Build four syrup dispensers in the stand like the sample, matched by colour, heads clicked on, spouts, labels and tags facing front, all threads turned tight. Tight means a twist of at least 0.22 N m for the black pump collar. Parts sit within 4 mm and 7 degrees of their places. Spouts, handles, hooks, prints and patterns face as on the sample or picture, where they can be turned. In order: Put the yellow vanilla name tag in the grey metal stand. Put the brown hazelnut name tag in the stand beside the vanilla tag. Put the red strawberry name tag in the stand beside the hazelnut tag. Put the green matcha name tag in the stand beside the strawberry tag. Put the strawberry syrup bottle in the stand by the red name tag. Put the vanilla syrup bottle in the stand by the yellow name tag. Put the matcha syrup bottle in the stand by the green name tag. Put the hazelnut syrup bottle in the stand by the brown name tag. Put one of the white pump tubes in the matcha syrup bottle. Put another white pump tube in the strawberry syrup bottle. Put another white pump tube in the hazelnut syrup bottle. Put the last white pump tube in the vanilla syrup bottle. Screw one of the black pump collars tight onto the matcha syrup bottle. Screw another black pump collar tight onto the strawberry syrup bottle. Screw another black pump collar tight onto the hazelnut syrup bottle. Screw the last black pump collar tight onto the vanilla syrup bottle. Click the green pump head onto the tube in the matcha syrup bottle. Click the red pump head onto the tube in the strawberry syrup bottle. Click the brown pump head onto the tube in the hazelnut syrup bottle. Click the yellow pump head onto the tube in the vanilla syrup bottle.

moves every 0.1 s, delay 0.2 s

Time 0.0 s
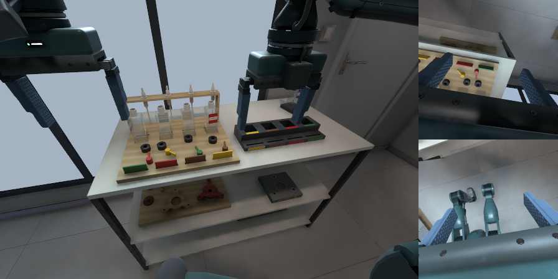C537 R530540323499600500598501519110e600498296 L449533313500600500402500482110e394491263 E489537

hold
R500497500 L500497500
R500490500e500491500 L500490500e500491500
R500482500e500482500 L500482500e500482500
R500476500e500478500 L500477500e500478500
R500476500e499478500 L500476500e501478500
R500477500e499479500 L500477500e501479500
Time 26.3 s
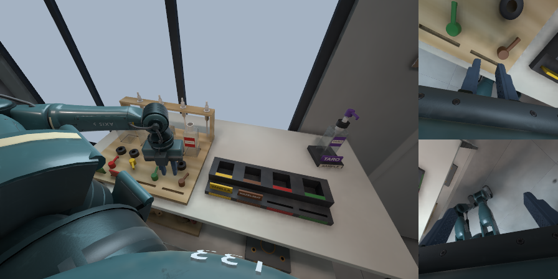C541 R617544236500600501551501414110e615518166 L458607340501600500597499525026e391543307 E539540

L442500512500455501500e487510457
L442502512500456501500e492508464
L443506511500460501500e495507470
L448511510500466501500e497506477
L464516507500480501500
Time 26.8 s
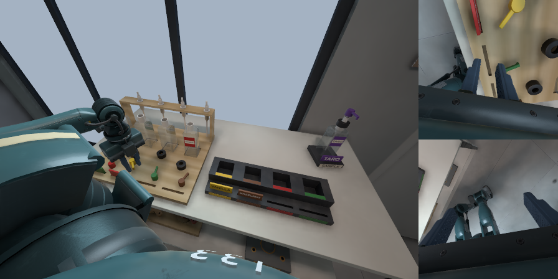C541 R617544236500600501551501414110e615518166 L429607346501600500553500585026e384549284 E539540

L481518504501492500500
L492512502
hold
L501500500500501501500
hold
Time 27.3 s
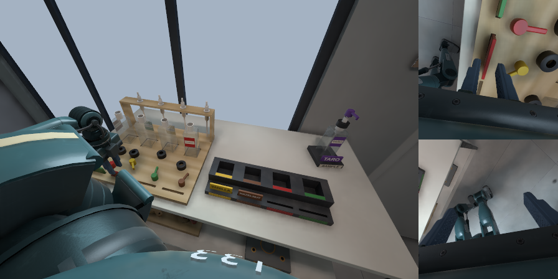C541 R617544236500600501551501414110e615518166 L415614348501600501528499596026e383550280 E539540

L501501500
L500509500500502500500
L500517500500503500500
L500518500500502500500e501504502
L501515499
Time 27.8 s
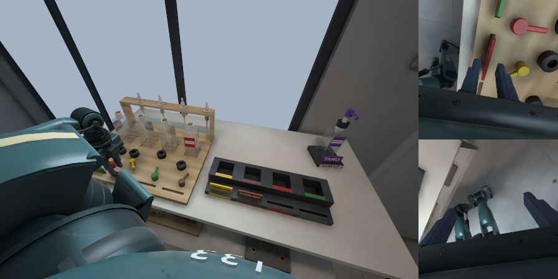C541 R617544236500600501551501414110e615518166 L415617348500600500530500595026e383550281 E539540

L500509500
L500503500
hold
L500499500500500500474
hold
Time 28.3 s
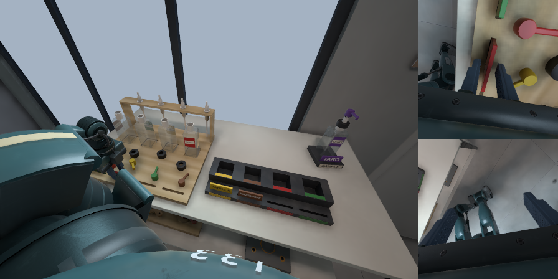C541 R617544236500600501551501414110e615518166 L415623348500600500531500595026e384551282 E539540

L500500500
hold
hold
hold
hold
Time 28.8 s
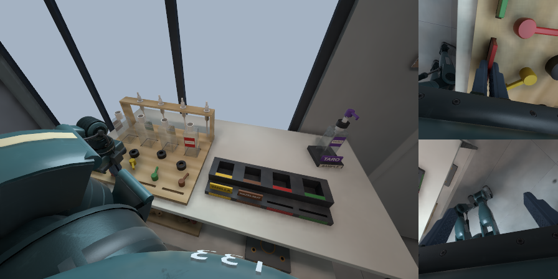C541 R617544236500600501551501414110e615518166 L415622348500600500531500595005e384551282 E539540

hold
L500489500
L502477500500501500500
L513474497500504500500e499497499
L527477494500509500500e500498505
L543482492500520500500e502497516
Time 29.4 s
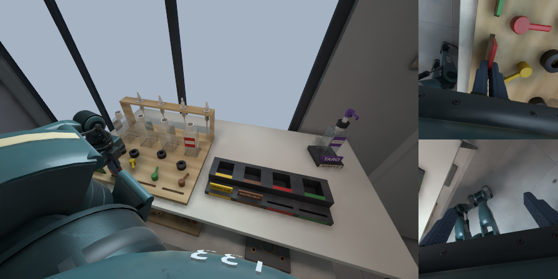C541 R617544236500600501551501414110e616518166 L418615347500600501534499594005e383550281 E539540

L555487490500531500500e504495526
L561492488500538500500e507494535
L563495487499540500500e510490544
L563496488499541499500e517486552
L562497488499541499500e525486556
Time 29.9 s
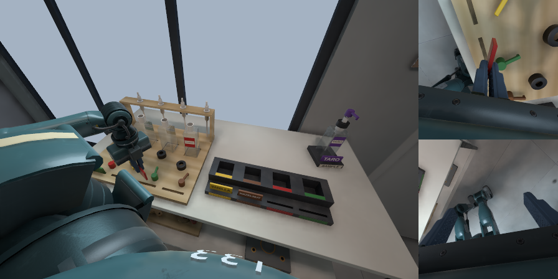C541 R617544236500600501551501414110e616518166 L447608342500600501580500560005e387546297 E539540

L562497488500541499500
L562497488500541499500
L563497488499541499500
L563497488499541499500
L563497488500541499500
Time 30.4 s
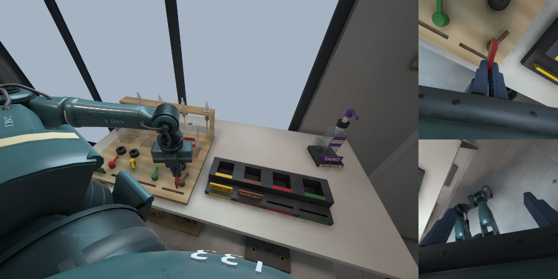C541 R617544236500600501551501414110e615518166 L481606334500600499599500485005e408536330 E539540

L563497488500541499500e571482536
L563497489500541499500
L564497489500541499500
L563497488500541499500
L563498489500541499500
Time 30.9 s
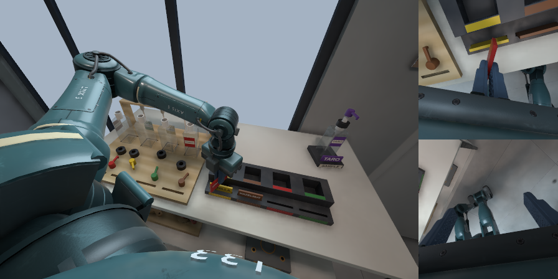C541 R617544236500600501551501414110e615518166 L515605327500600499559499419005e446528348 E539540

L564500489500541499500e565500498
L563504489500539499500e564502492
L559512490500535499500
L552520491500529499500
L535524495500518499500
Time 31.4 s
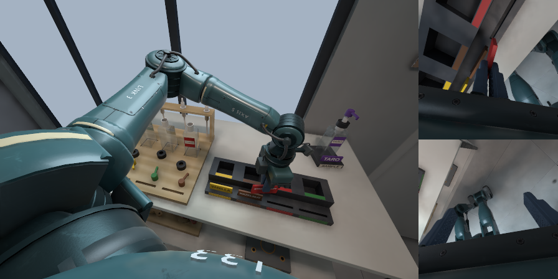C541 R617545236500600501551501414110e615518166 L552608320499600499483499401005e482530346 E539540

L517524499500507499500
L506515501500502499500
hold
L500500501
hold
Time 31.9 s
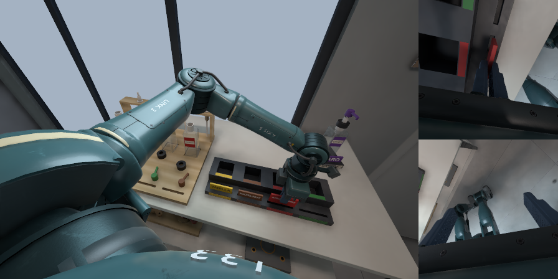C541 R617544236500600501551501414110e615518166 L559616319500600499471499404005e492536342 E539540

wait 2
L500506501
L500511501501499500500
L500514501
L500513500
L500508500
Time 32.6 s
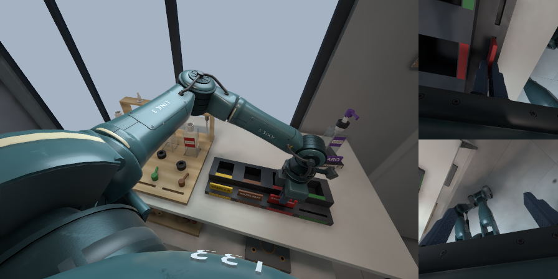C541 R617544236500600501551501414110e615518166 L559620319500600500472500404005e492538342 E539540

hold
hold
L500497500
L500491500
L500491500
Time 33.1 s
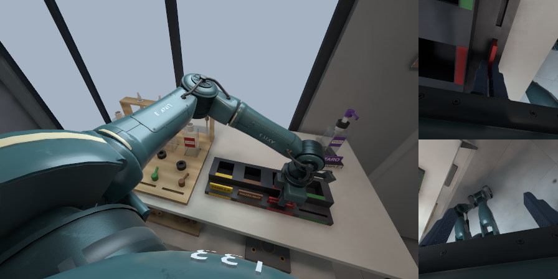C541 R617545236500600501551501414110e615518166 L559621319500600500472500404005e493539342 E539540

hold
hold
hold
L500494500
L500489500
L500491500
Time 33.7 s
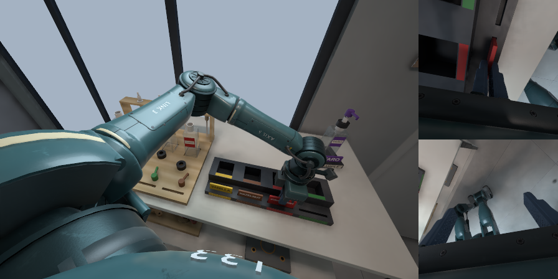C541 R617544236500600501551501414110e615518166 L559619319500600500472500404005e492537342 E539540

L500497500499500501500
hold
hold
L500506499
L500513499501501499500
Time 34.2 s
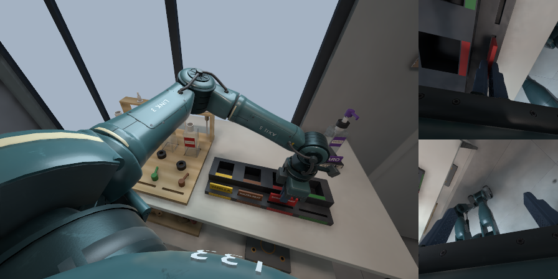C541 R617544236500600501551501414110e615518166 L559616319499600499472499404005e492536342 E539540

L500515500
L500514500500500500500
L500508500
L500503500
hold
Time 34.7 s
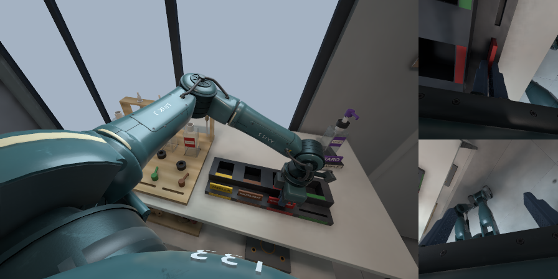C541 R617544236500600501551501414110e616518166 L559622319499600500471500404005e493539342 E539540

hold
L500503500499500499513
hold
hold
hold
hold
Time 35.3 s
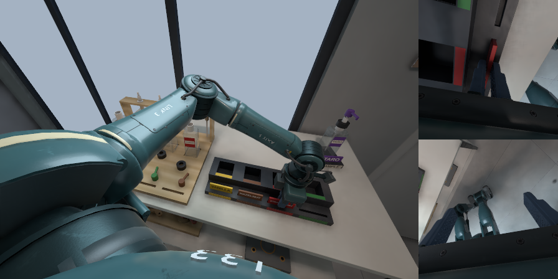C541 R617545236500600501551501414110e615518166 L559622319500600499471499404018e493540342 E539540

hold
L500487500
L497475501500499500500
L484473504501496500500
L469478506500492500500e470482511
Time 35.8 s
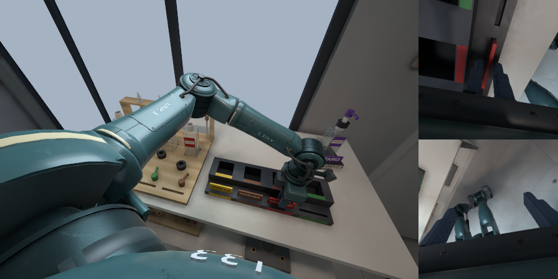C541 R617544236500600501551501414110e615518166 L558617319500600499472500404018e491537343 E539540

L455484510500483500500e457483513
L445490512500474501500e448487512
L440495513500468501500
L439497513499466500500
L439498513499465500500
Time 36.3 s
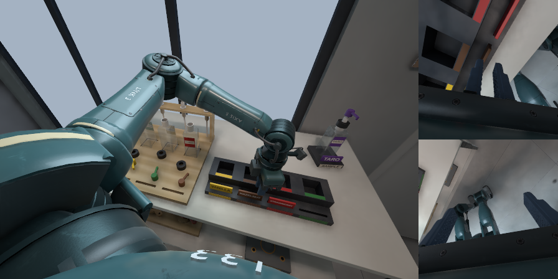C541 R617544236500600501551501414110e615518166 L533609324500600500509500400018e466529349 E539540

L438499513500464501508
L439500513500465501500
L439500513500465501500
L439499513500465501500
L439499513500465501500
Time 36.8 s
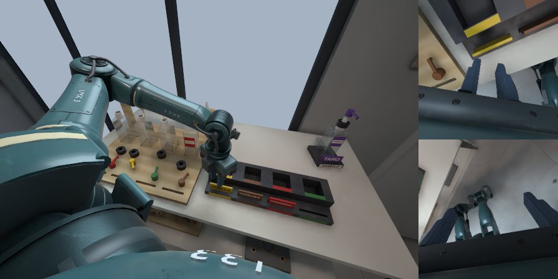C541 R617544236500600501551501414110e615518166 L500608332501600499569499428026e428532342 E539540

L439499513500465501500
L439499513500465501500
L438499514500465501500e453520442
L438499514500465501500
L440500513500465500500
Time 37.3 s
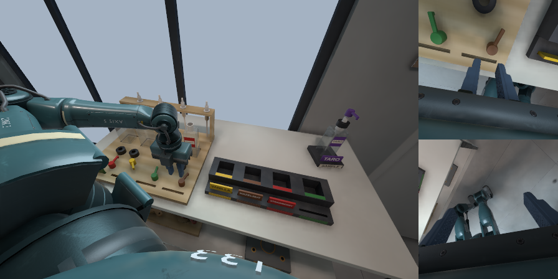C541 R617544236500600501551501414110e615518166 L466607339501600500599499487026e395541315 E539540

L438500513500465501500
L438499513500466501500e486511455
L438499514500465501500e492512463
L439499514500465501500e495509470
L439499514500466501500e497505478
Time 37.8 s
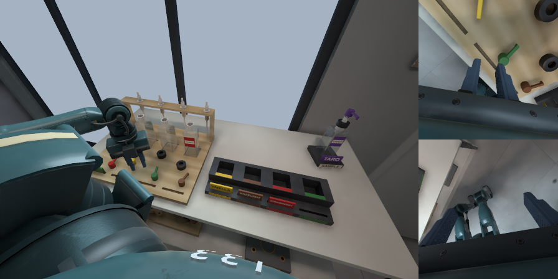C541 R617544236500600501551501414110e615518166 L433607346501600500586499551026e384549288 E539540

L439500514500465501500e498504483
L439502513500466501500e499504488
L441507513500472501500e500503495
L447511513501479501500e501503502
L463516510501488501500
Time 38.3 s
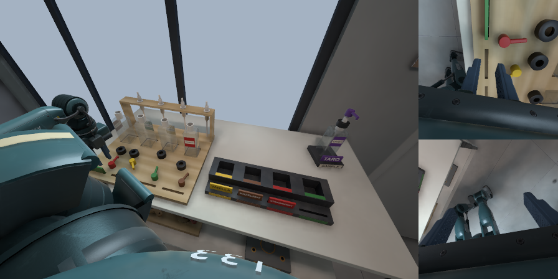C541 R617544236500600501551501414110e615518166 L397608354501600500536500593026e384552280 E539540

L481518505500496501500
L493511503500499501500
L498503502
hold
hold
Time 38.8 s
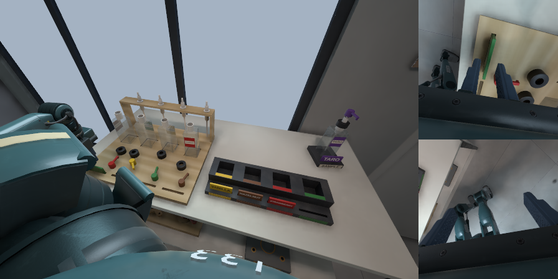C541 R617545236500600501551501414110e615518166 L389614356500600500528500596026e384553281 E539540

L500509500
L500518500
L500519501500501500500
L500515501e501505503
L500509500500500500500e501505501
hold
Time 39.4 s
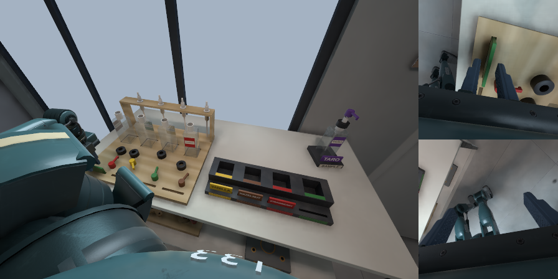C541 R617544236500600501551501414110e615518166 L389621356500600500529500596026e384554282 E539540

hold
L500500500500500500474
hold
hold
hold
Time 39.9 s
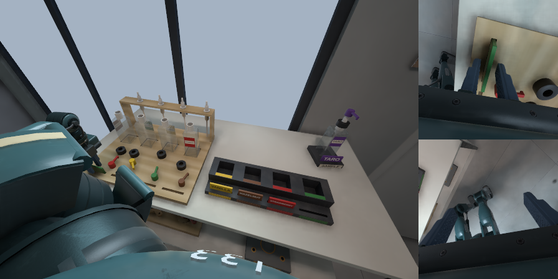C541 R617544236500600501551501414110e615518166 L388622356500600500529500596014e384554282 E539540

hold
hold
hold
hold
L500489500
L503478499
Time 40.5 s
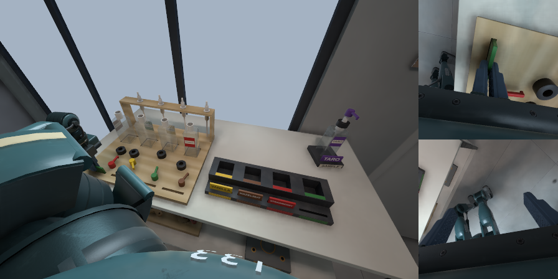C541 R617544236500600501551501414110e615518166 L389622356500600500529500596005e384554282 E539540

L514474496500502500500
L527476494500505500500e499498496
L542482491500512500500e500500498
L553488489500519500500e500498502
L558493487499525500500e500495508
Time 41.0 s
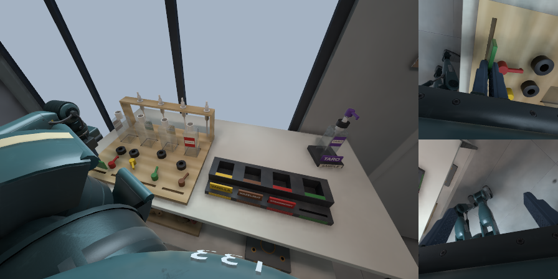C541 R617544236500600501551501414110e615518166 L400610353499600501538500593005e384552280 E539540

L561496487499529499500e501496514
L562497487499531499500e502496520
L562498486500531499500e504496525
L562498486500531499500e507493533
L562498487500530499500e511490541
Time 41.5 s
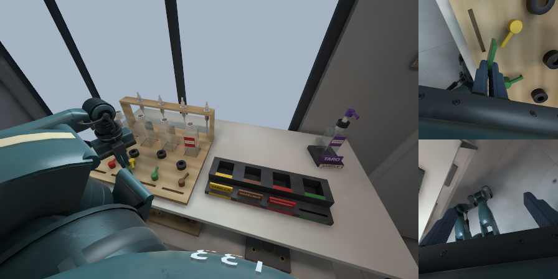C541 R617544236500600501551501414110e615518166 L433608346499600500580500560005e385549289 E539540

L562498487499530500500e517488550
L561498487499531499500
L561498487500531499500
L561498487500530499500
L562498487500530499500
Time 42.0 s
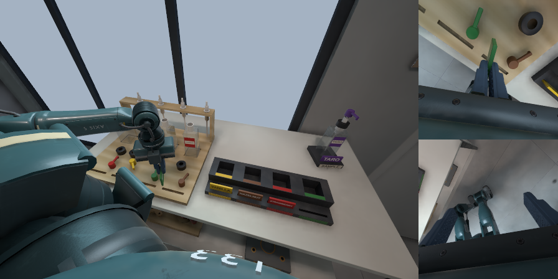C541 R617545236500600501551501414110e616518166 L470607337500600500600500500005e396541316 E539540

L562498487499530499500
L562498487499531500500
L563498487500531499500e570483537
L562498487500530499500e571484527
L563497488500530499500e571488519
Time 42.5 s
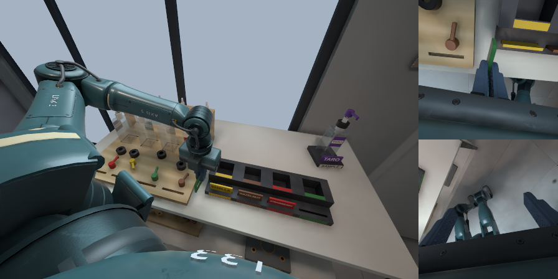C541 R617545236500600501551500414110e615518166 L500606330499600499586500449005e429530343 E539540

L563497488500530499500e569492511
L562498487500530499500
L562498487500530499500
L562497488500531499500
L562498488499531499500
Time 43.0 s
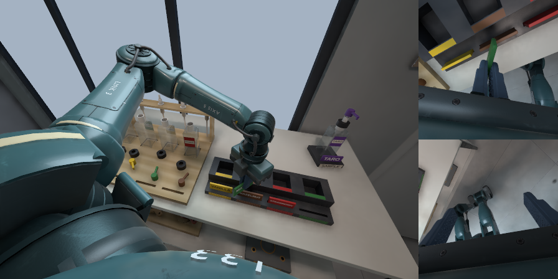C541 R617544236500600501551501414110e615518166 L534604323499600500544500410005e468526348 E539540

L562499488500530499500
L562502488500530499500
L561505488500529499500
L558513489500524499500
L550521491500517499500
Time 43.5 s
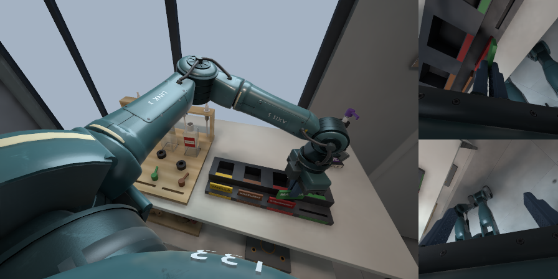C541 R617544236500600501551501414110e615518166 L568605315500600499488499401005e499531338 E539540

L532525495500509499500
L515524499501503499500
L504515502
hold
L500500501500500500500
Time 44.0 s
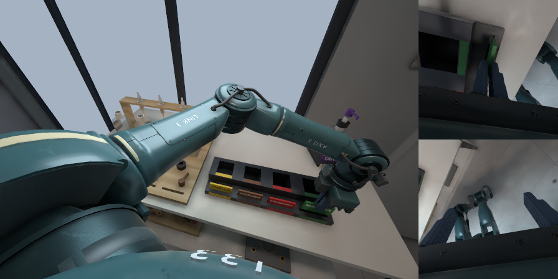C541 R617544236500600501551501414110e615518166 L583616312500600500471500404005e512540328 E539540

hold
hold
L500506501
L500512501
L500514500
L500512500
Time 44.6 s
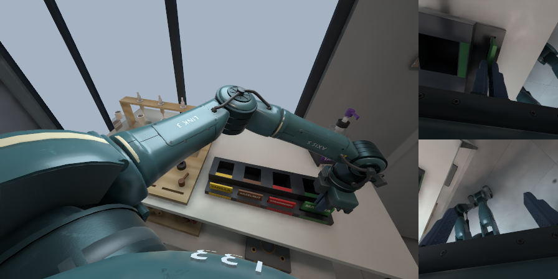C541 R617544236500600501551501414110e615518166 L583618312500600500471500404005e513542328 E539540

L500507500
L500503500
hold
hold
L500503500500500500513
hold
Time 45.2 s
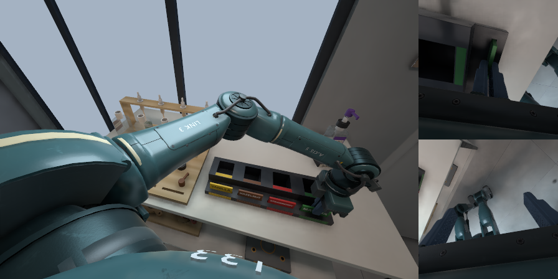C541 R617544236500600501551501414110e616518166 L583621312500600500471500404005e513544328 E539540

hold
hold
hold
hold
hold
L499487501
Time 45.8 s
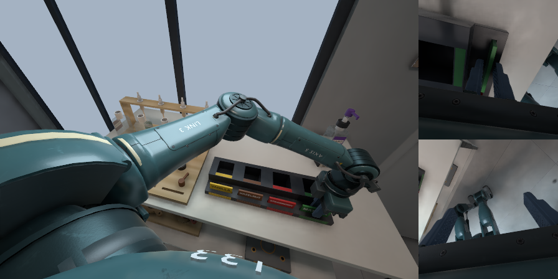C541 R617544236500600501551501414110e615518166 L583622312500600500471500404018e513544327 E539540

L496473503e494481507
L486468510e485476516
L474470518500499500500e473476522
L462473527
L453476532500499500500
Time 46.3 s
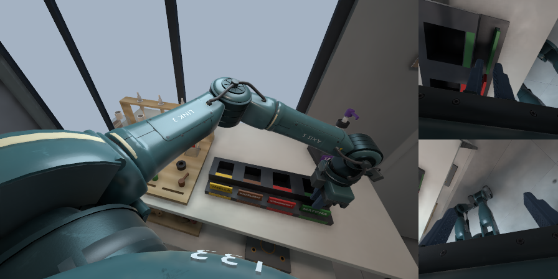C541 R617544236500600501551501414110e615518166 L577610317500600500472500404018e506535334 E539540

L448479535499498500500
L447481536499498501540
L448482536500498501540
L448483536500499501540
L447484537500499501540
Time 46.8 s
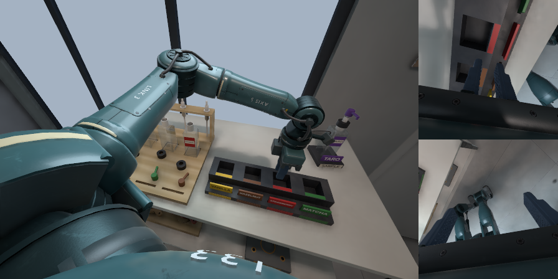C541 R617544236500600501551501414110e615518166 L550598335501600500475500403031e477526347 E539540

L447483537500498500536e444493502
L447483536e447495498
L448483535500498501500e450497494
L448483536500498501500
L448483537500498501500
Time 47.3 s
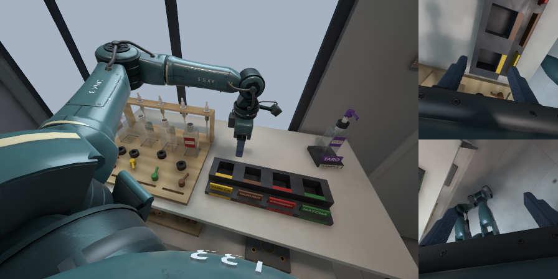C541 R617545236500600501551501414110e616518166 L521589355501600500478500402076e446524347 E539540

L447484537
L447487536500498500500
L449491535
L454496532500499501500
L468506522e488502494
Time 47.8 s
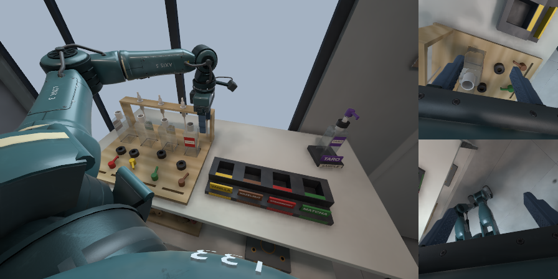C541 R617544236500600501551501414110e616518166 L492581376501600500481500402076e425527341 E539540

L483514512
L494511505
hold
L500500500
L500500500
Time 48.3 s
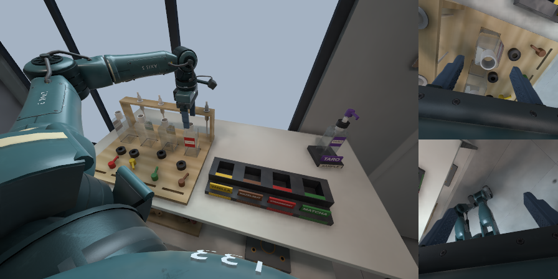C541 R617544236500600501551501414110e615518166 L482585382500600500482500402076e421529339 E539540

L500502500
L500511500
L501522500501499500500
L501532500
L500536500
L500530500
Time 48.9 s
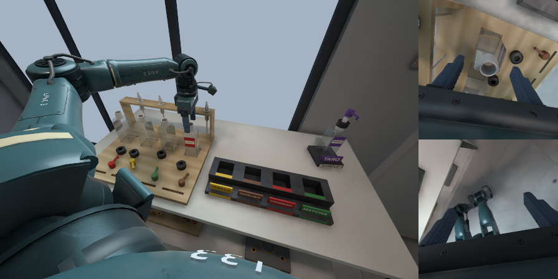C541 R617544236500600501551501414110e615518166 L482593382500600501482501402076e421531339 E539540

L500520500
L500510500
hold
hold
L500500499500500500460
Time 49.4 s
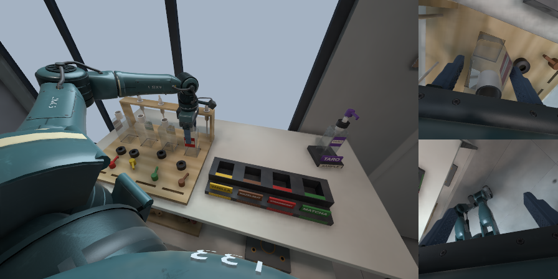C541 R617544236500600501551501414110e615518166 L482603382500600501482501402076e422533340 E539540

L500500500500500500460
L500500500500500500460
L500500500500500500460
L500500500500500500490
L500500500500500500490
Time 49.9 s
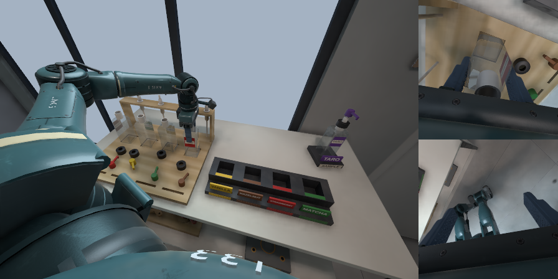C541 R617544236500600501551501414110e615518166 L482603382500600501482501402055e422533340 E539540

L500500500500500500490
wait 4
L500488500
L503476498
L514469492500501500500
L527468486e512486505
L540473479499502500500
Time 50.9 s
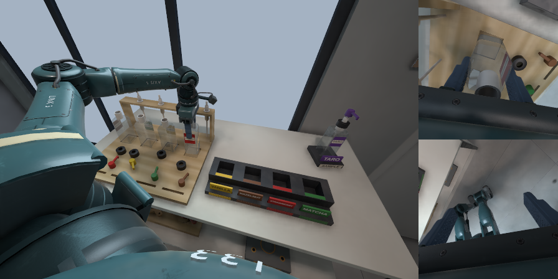C541 R617544236500600501551501414110e616518166 L485594381500600501482501402055e422531340 E539540

L550480474
L555488471500502500500
L556493470500502500500
L556495470500502499500
L556496470500503499500e547489507
